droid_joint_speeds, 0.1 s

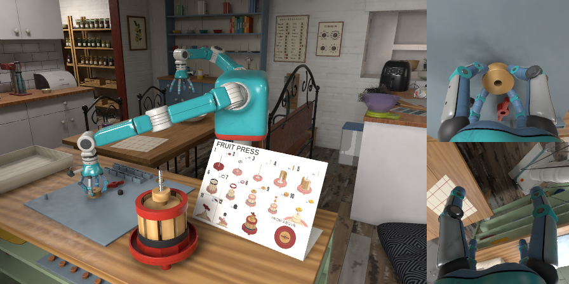R joints 103 78 -82 115 -67 90 147, 394 -280 319, 0 0 -100, 0 100 0, 126, tips 0 -73 123, 72 0 123, 0 72 123, -72 0 123. L joints 67 44 -78 17 -79 74 -2, 570 526 33, 0 -1 -100, 97 24 0, 47, tips 0 30 123, 29 0 122, 0 -30 123, -30 0 123. Torso joints 514. Base. Camera -94 1620 632, 15 -94 -31, -99 -15 0

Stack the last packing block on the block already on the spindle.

[0.00, 0.00, 0.00, 0.00, 0.00, 0.00, 0.00, 0.00, 0.000, 0.000, 0.000, 0.000, 0.000, 0.000, 0.000, 0.000, 0.000, 0.000, 0.000, 0.000, 0.08, 0.49, -0.03, 0.82, -0.04, 0.09, 0.39, 0.75, 0.000, 0.000, 0.000, 0.000, 0.000, 0.000, 0.000, 0.000, 0.000, 0.000, 0.000, 0.000, 0.000, 0.000, 0.000, 0.00]
